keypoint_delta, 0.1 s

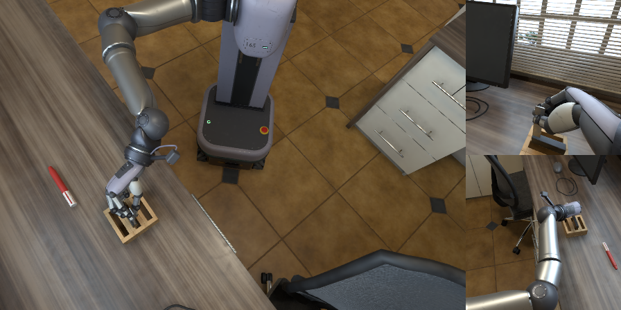R -155 619 121, 20 71 -68, -83 -25 -50, 0, tips 12 34 103, 20 42 105, 4 43 104, -8 36 47. Camera 1086, 10 91 40, 99 -11 0

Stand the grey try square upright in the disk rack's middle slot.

R502503502503501501496498496t505527485i495483491m501487492r500500500
